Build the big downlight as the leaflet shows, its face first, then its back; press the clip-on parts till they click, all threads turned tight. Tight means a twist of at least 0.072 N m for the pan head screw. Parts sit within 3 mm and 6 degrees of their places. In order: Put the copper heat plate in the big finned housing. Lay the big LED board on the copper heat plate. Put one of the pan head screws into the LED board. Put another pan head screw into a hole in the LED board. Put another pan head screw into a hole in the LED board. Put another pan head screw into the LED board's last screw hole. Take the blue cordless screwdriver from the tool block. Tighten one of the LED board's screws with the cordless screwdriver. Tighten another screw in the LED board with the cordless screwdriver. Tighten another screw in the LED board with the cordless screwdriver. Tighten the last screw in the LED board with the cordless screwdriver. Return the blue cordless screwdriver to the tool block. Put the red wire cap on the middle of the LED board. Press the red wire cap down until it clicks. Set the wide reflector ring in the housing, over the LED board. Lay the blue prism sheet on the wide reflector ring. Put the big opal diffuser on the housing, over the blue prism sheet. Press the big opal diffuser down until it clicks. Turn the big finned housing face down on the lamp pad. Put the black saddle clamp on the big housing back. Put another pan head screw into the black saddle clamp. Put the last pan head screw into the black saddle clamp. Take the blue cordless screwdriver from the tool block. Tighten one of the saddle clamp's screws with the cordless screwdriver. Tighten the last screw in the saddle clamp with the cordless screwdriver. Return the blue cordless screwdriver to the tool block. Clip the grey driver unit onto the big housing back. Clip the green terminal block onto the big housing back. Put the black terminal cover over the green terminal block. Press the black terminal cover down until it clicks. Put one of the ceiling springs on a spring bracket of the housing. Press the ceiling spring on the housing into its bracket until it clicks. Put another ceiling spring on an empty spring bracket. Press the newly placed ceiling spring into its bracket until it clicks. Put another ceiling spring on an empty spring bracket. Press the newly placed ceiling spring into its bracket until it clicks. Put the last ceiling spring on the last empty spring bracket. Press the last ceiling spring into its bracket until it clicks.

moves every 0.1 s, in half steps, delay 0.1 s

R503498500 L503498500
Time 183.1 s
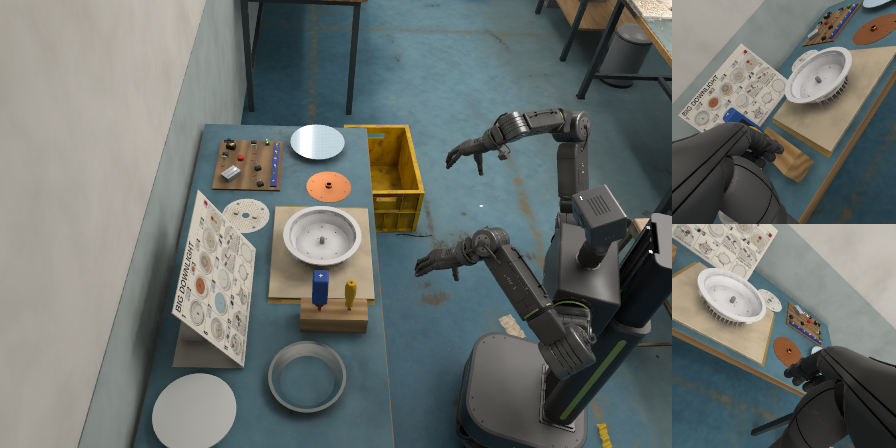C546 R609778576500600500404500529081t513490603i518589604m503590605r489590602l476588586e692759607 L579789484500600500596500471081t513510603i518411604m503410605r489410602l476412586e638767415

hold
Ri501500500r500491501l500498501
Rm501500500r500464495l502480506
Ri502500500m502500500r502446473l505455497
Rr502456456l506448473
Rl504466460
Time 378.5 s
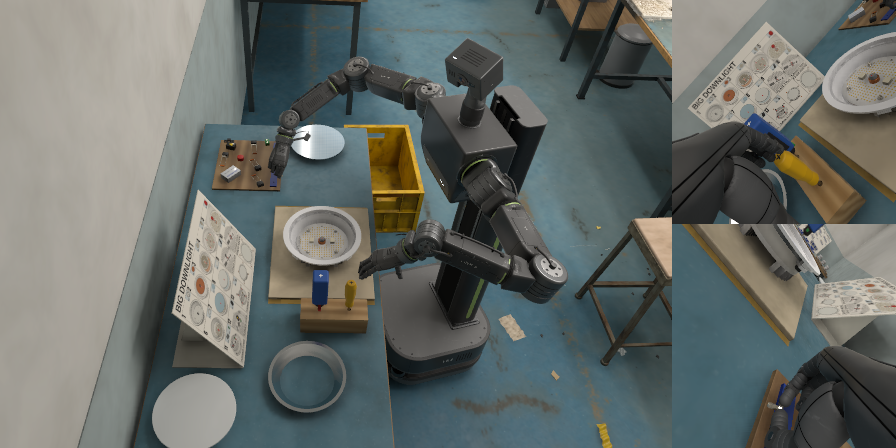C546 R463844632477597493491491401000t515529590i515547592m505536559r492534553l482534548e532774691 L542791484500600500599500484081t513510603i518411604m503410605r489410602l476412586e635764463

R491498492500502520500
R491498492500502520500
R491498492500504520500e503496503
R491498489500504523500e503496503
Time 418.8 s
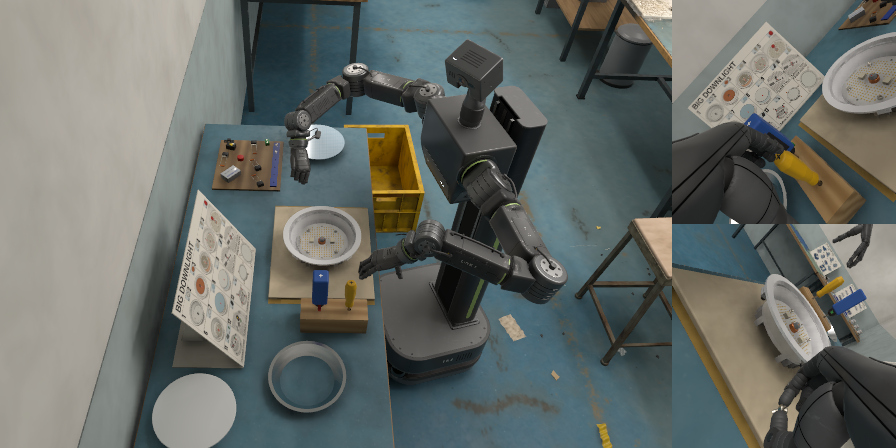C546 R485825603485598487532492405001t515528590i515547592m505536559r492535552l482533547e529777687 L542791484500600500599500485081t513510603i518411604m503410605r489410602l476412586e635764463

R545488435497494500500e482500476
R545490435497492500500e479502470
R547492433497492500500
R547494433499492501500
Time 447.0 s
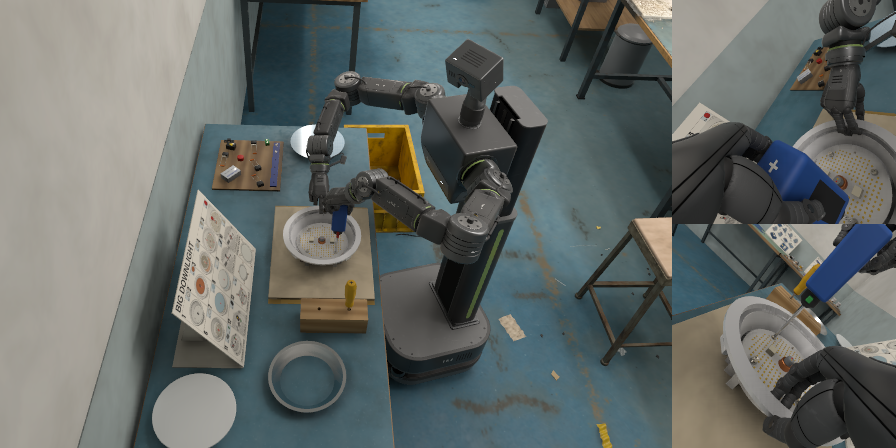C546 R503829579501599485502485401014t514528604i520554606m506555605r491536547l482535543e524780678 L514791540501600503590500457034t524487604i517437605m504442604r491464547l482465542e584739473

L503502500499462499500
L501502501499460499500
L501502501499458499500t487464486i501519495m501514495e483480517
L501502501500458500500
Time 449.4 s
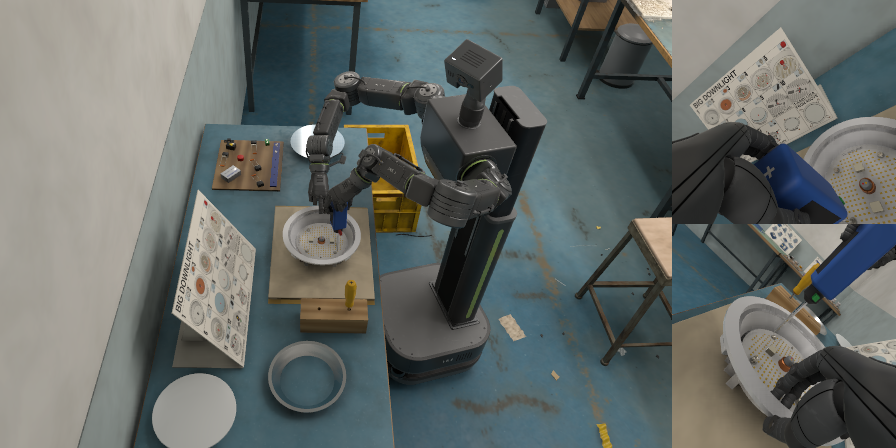C546 R503829579500599485502485401014t514528604i520554606m506555605r491536547l482535543e524780678 L514788541500600502596499529036t511487604i521438605m506438605r491464547l482465542e577725485

L501492541500548500500
L500494542501550501500
L500494542501550501500e494508500
L500494542503550500500
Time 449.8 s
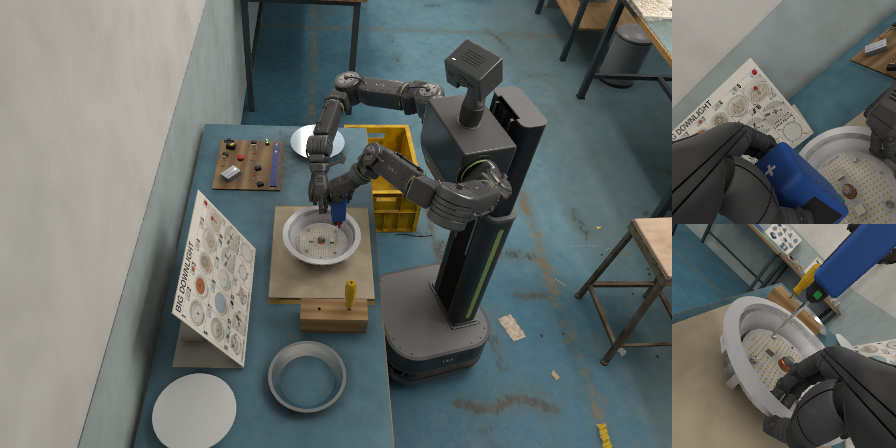C546 R503829579500599485502485401014t514528604i520554606m506555605r491536547l482535543e524780678 L513787548500600502600500502036t514486604i520438606m506438605r491464547l482465542e576727484

Rt504532483 L501494544503550500500
L501494544503550500500
L501494544501550501500
L501496541501546501500
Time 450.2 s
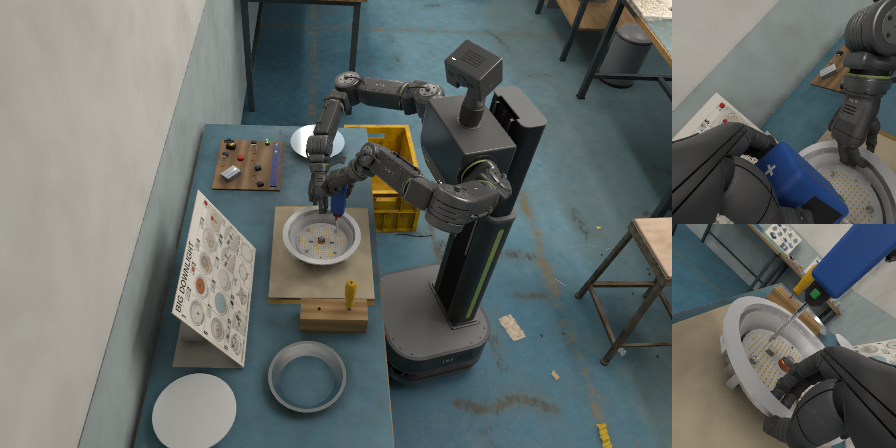C546 R503829579500599485502485401014t514528604i520554606m506555605r491536547l482535543e524780678 L513787555501600503596499473036t514486604i520438606m506438605r491464547l482465542e574728484

L503500534501538501500
L501502524501526501500
hold
hold
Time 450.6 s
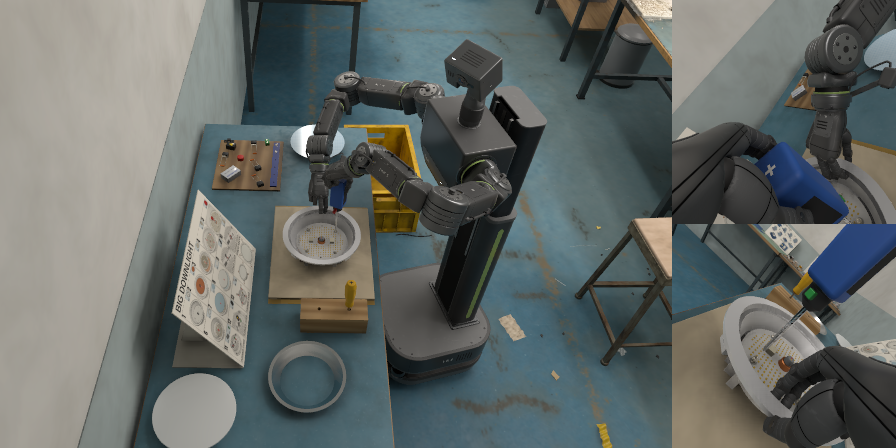C546 R503829579500599485502485401014t514528604i520554606m506555605r491536547l482535543e524780678 L513787561501600503588500453036t514486604i520438606m506438605r491464547l482465542e572731485

hold
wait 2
L503502500
L506508500
L506512500
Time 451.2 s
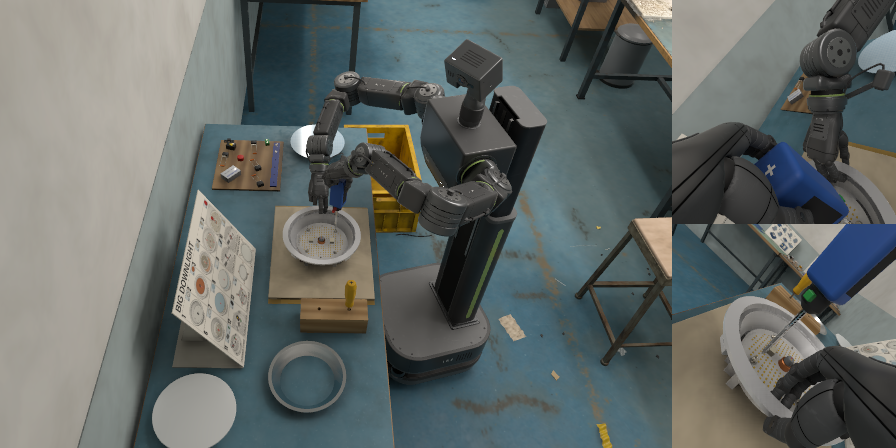C546 R503829579500599485502485401014t514528604i520554606m506555605r491536547l482535543e524780678 L513787561501600503588500452036t514486604i520438606m506438605r491464547l482465542e572731485

L506514500
L503514500
L503514500
L503514500
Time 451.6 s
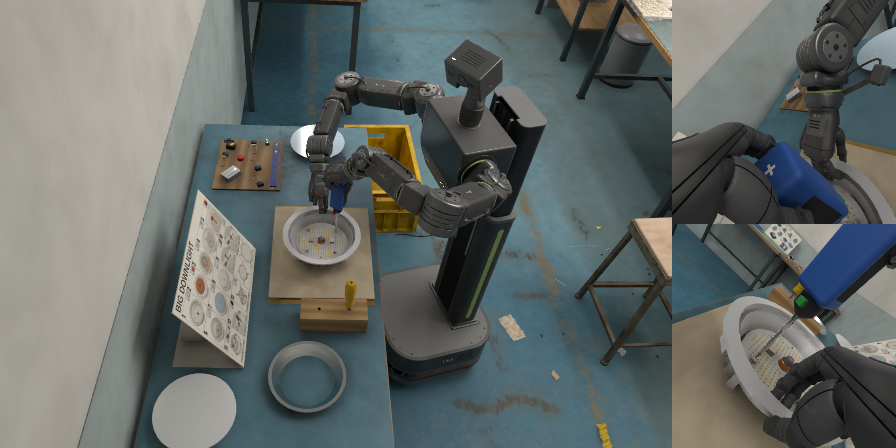C546 R503829579500599485502485401014t514528604i520554606m506555605r491536547l482535543e524780678 L514790561501600503588501452036t514486604i520438606m506438605r491464547l482465542e571732484

hold
Lt502464488i498518495m499517494
L501510499
hold
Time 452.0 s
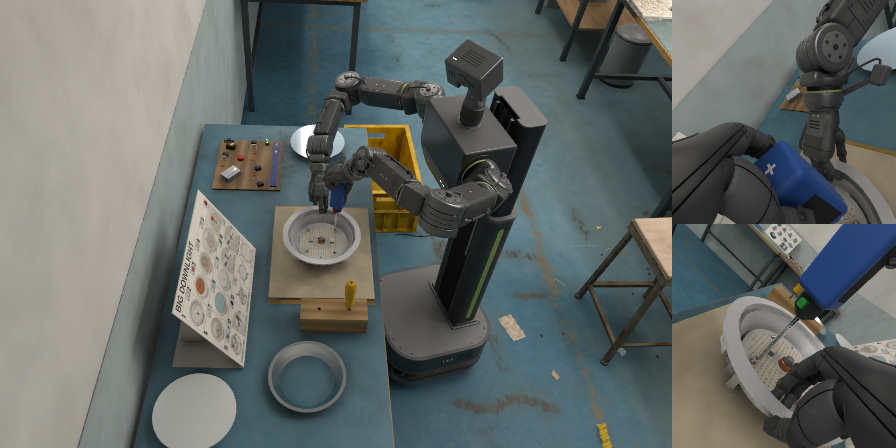C546 R503829579500599485502485401014t513528604i520554606m506555605r491536547l482535543e524781678 L514790561501600504588501452036t515487604i520438605m506439604r491464547l482465542e571732484

hold
hold
hold
hold
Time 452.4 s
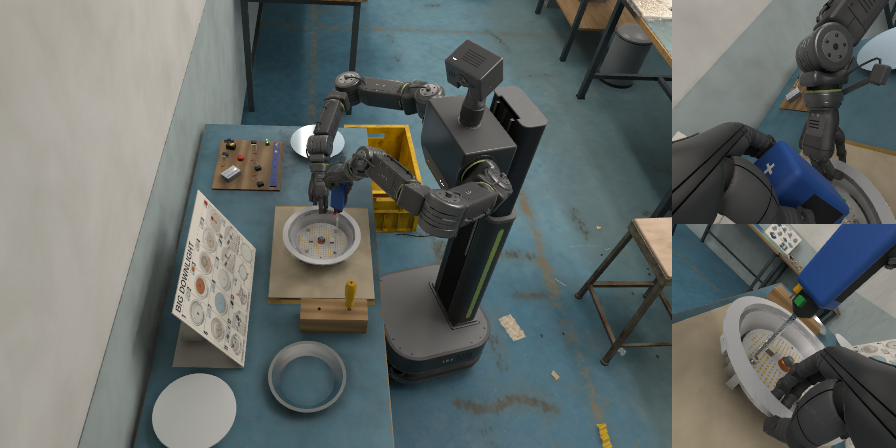C546 R503829579500599485502485401014t513528604i520554606m506555605r491536547l482535543e524781678 L514790561501600503588501452036t515487604i520438605m506439604r491464547l482465542e571732484

Lt500464488m498516495
L503508500
hold
hold
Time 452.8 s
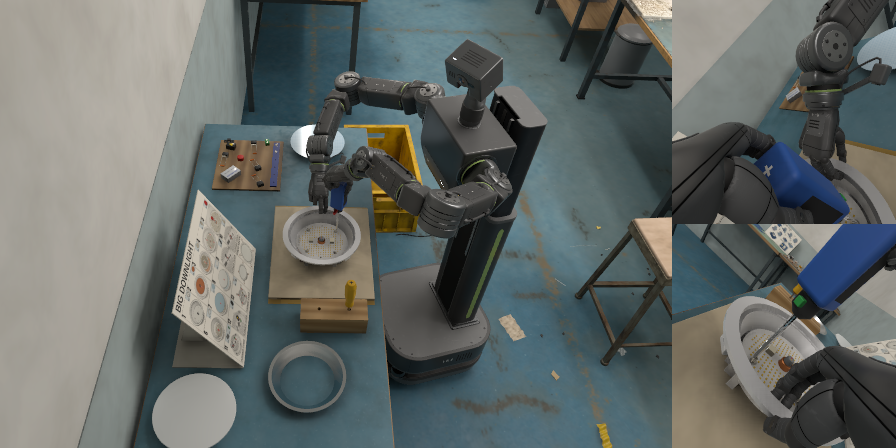C546 R503829579500599485502485401014t513528604i520554606m506555605r491536547l482535543e524781678 L514790561501600503588501452036t513486604i520438605m505438605r491464547l482465542e571732484

Ri497482493 L501508499
L501510499
hold
hold
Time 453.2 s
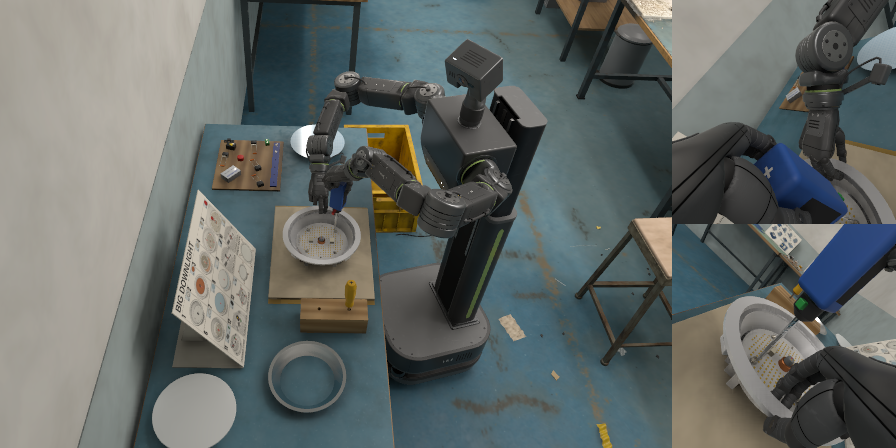C546 R503829579500599485502485401014t513528604i520554606m506555605r491536547l482535543e524781678 L514790561501600503588501452036t512486604i520438605m505438605r491464547l482465542e571732484

hold
hold
hold
hold
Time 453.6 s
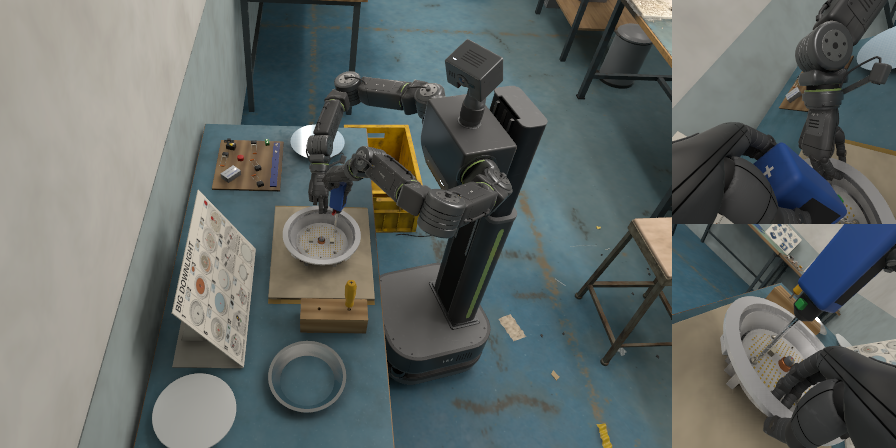C546 R503829579500599485502485401014t513528604i520554606m506555605r491536547l482535543e524781678 L514790561501600503588501452036t512486604i520438605m505438605r491464547l482465542e571732484

L503510500t504464487m500517494
hold
hold
hold
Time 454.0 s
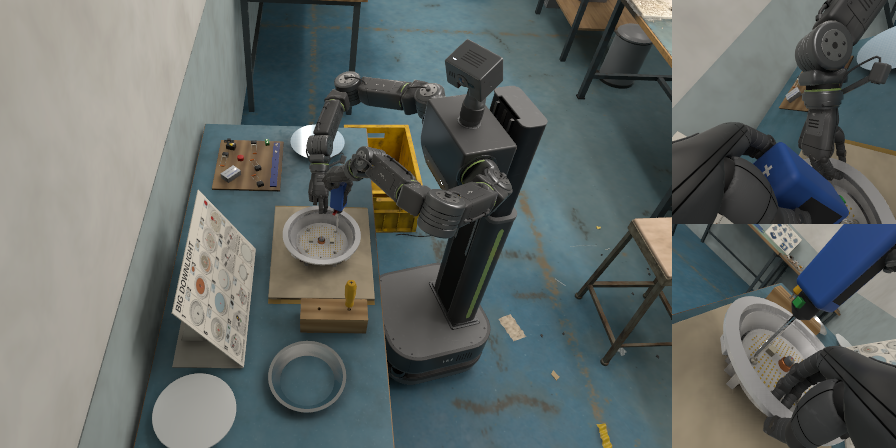C546 R503829579500599485502485401014t513528604i520554606m506555605r491536547l482535543e524781678 L514791561501600503588501452036t512486604i520438605m506438605r491464547l482465542e571733484

hold
hold
L504510499t505464488
hold
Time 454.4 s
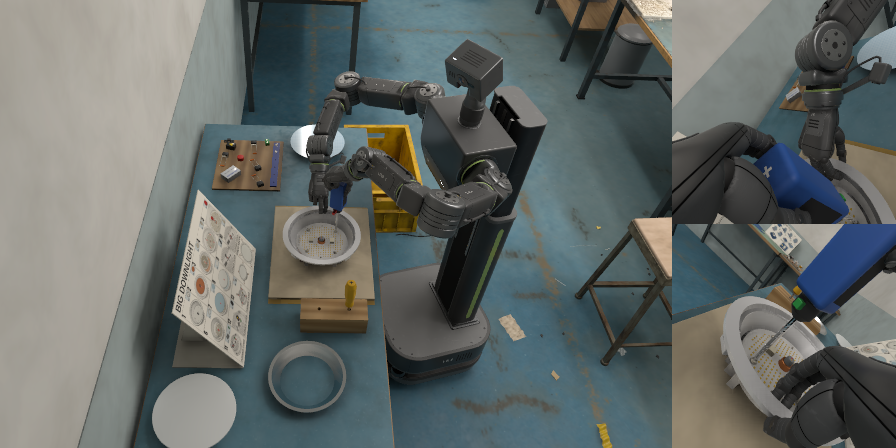C546 R503829579500599485502485401014t513528604i520554606m506555605r491536547l482535543e524781678 L514791561501600503588501452036t512486604i520438605m506438605r491464547l482465542e571733484

hold
hold
hold
L501510499
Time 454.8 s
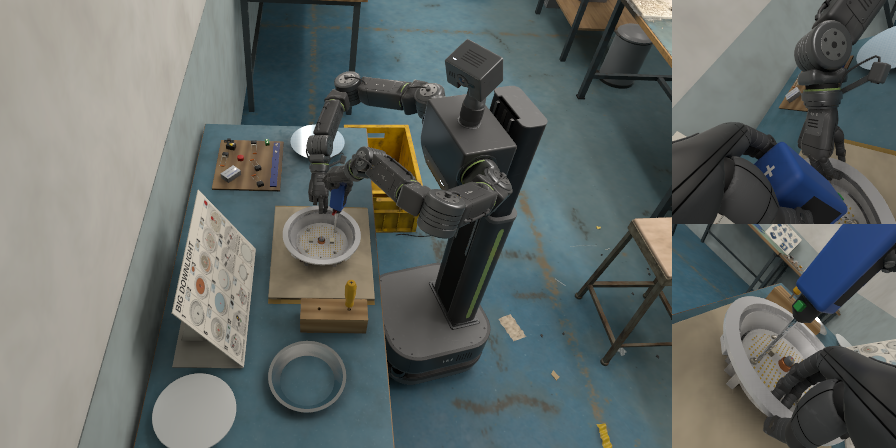C546 R503829579500599485502485401014t513528604i520554606m506555605r491536547l482535543e524781678 L514791561501600503588501452036t514487604i520438605m506439605r491464547l482465542e571733484

hold
hold
hold
hold
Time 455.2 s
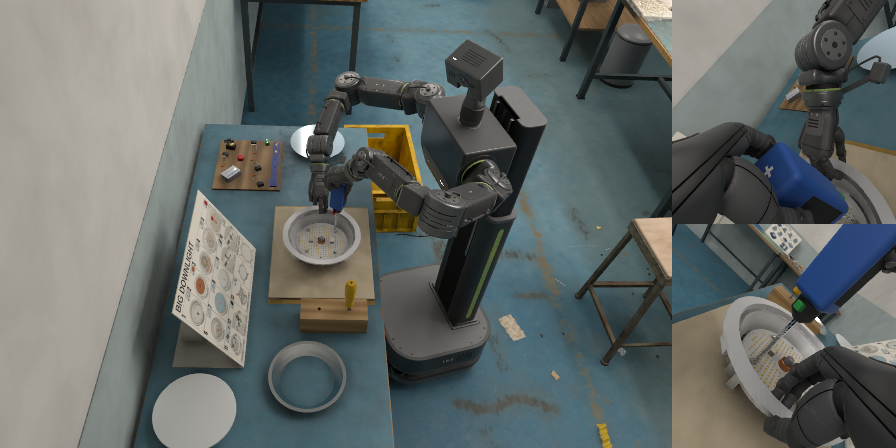C546 R503829579500599485502485401014t513528604i520554606m506555605r491536547l482535543e524781678 L514792561501600503588501452036t514487604i520438605m506438605r491464547l482465542e571733484

L503504500
L503508500
hold
hold
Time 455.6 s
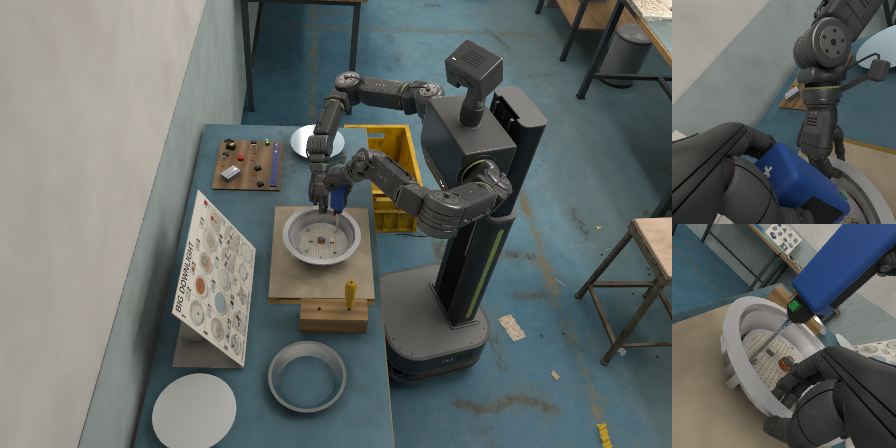C546 R503829579500599485502485401014t513528604i520554606m506555605r491536547l482535543e524781678 L514792561501600503588501452036t514487604i520438605m506438605r491464547l482465542e571733484

L503510500
hold
hold
hold
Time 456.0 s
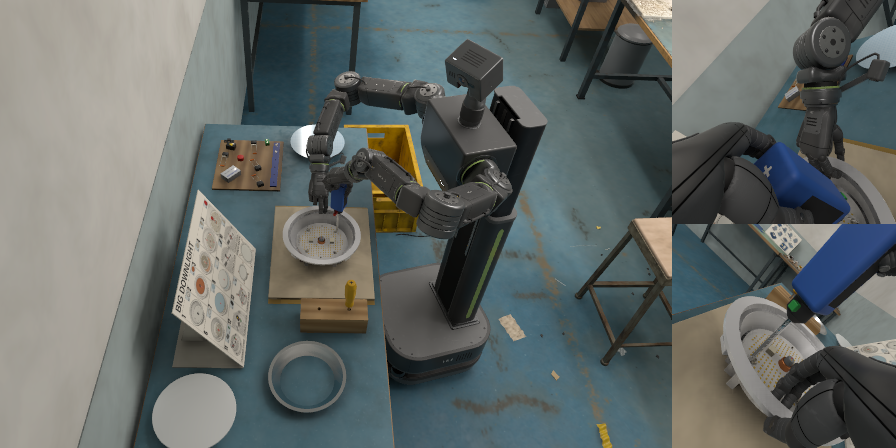C546 R503829579500599485502485401014t513528604i520554606m506555605r491536547l482535543e524781678 L514792561501600503588501452036t514487604i520438605m506438605r491464547l482465542e571733484

hold
hold
hold
hold
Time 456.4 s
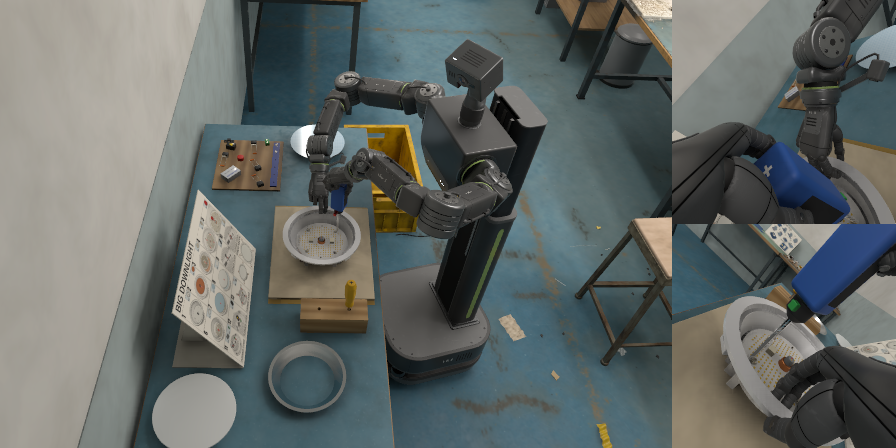C546 R503829579500599485502485401014t513528604i520554606m506555605r491536547l482535543e524781678 L514792561501600503588501452036t514487604i520438605m506438605r491464547l482465542e571733484

hold
hold
hold
hold
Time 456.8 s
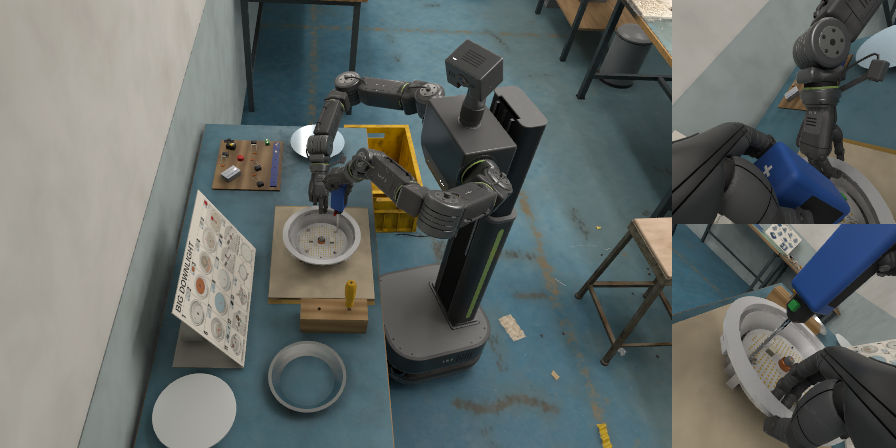C546 R503829579500599485502485401014t513528604i520554606m506555605r491536547l482535543e524781678 L514792561501600503588501452036t514487604i520438605m506438605r491464547l482465542e571733484

hold
hold
hold
hold
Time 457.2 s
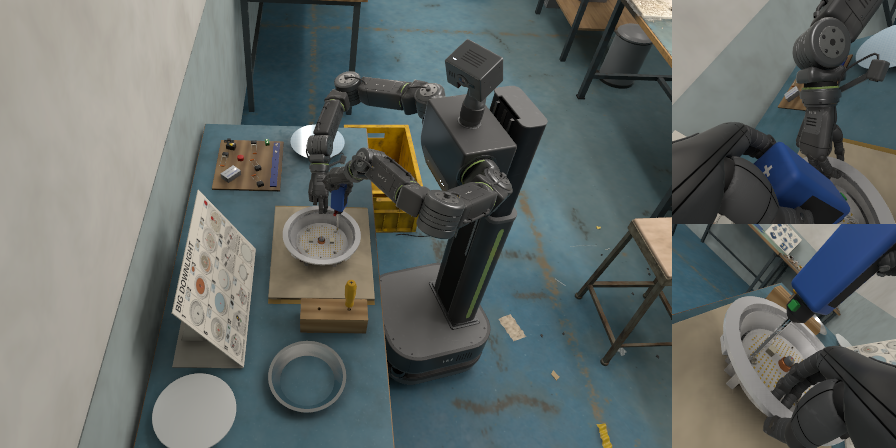C546 R503829579500599485502485401014t513528604i520554606m506555605r491536547l482535543e524781678 L514792561501600503588501452036t514487604i520438605m506438605r491464547l482465542e571733484

hold
Lt502464488
Rt503531483
hold
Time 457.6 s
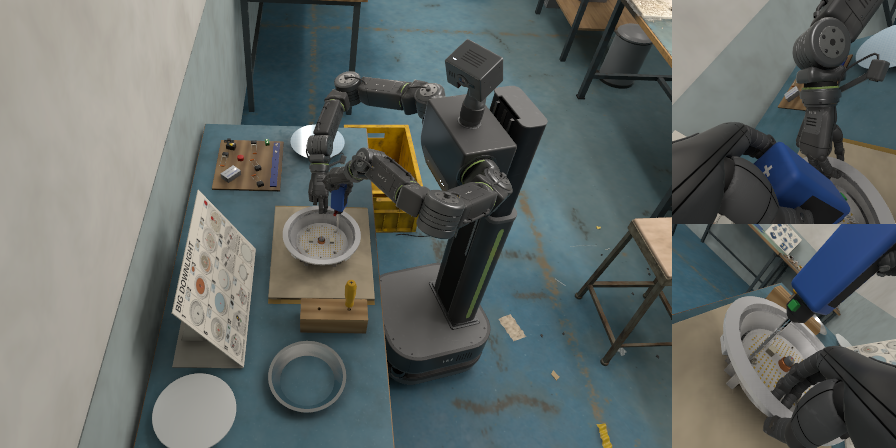C546 R503829579500599485502485401014t513528604i520554606m506555605r491536547l482535543e524781678 L514792561501600503588501452036t513487604i520438605m506438605r491464547l482465542e571733484

hold
L501504499
L501498499
L501492499
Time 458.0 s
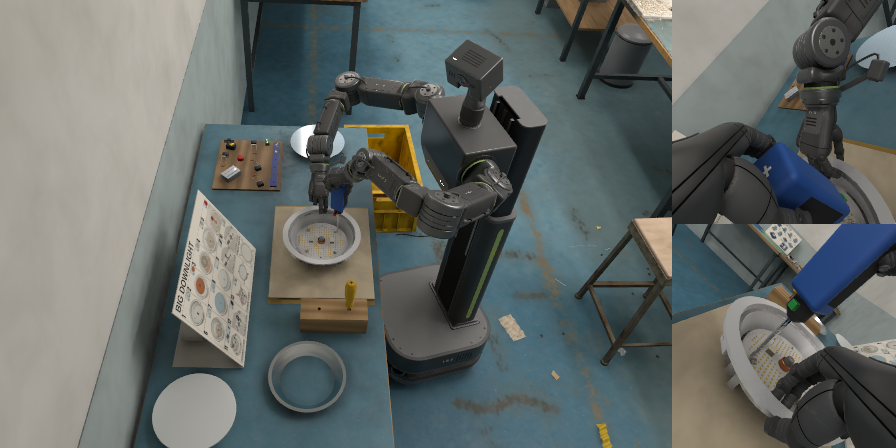C546 R503829579500599485502485401014t513528604i520554606m506555605r491536547l482535543e524781678 L514792561501600503588500452036t513487604i520438605m506438605r491464547l482465542e571733484

L500486500
hold
hold
L503494500
